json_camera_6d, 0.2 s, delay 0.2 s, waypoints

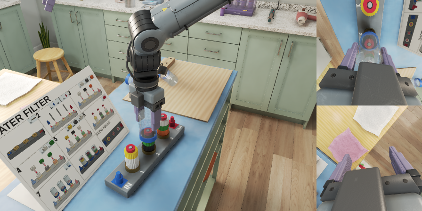R -467 -423 1097, -43 83 35, -42 -53 74, 94. L -31 47 778, 1 81 58, -73 -39 56, 55. Base. Camera 638, -1 -82 -58
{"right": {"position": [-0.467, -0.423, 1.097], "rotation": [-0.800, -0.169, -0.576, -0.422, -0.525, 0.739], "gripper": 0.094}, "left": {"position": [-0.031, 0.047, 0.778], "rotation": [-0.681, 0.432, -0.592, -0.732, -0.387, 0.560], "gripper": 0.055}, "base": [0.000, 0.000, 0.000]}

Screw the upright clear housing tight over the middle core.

{"right": {"position": [-0.467, -0.423, 1.097], "rotation": [-0.800, -0.169, -0.576, -0.422, -0.525, 0.739], "gripper": 0.094}, "left": {"position": [-0.031, 0.078, 0.800], "rotation": [-0.681, 0.428, -0.594, -0.732, -0.387, 0.561], "gripper": 0.046}, "base": [0.000, 0.000, 0.000]}
